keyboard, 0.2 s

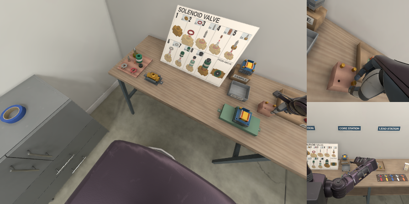R 563 486 231, 0 100 0, 84 0 54, 8, tips 13 25 104, 13 54 106, 5 37 62, -9 34 56, -18 33 50. Base. Camera 1235, 0 87 50, 100 0 0

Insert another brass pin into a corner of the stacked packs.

> x5 thumb 0 5 0 index 1 -6 0
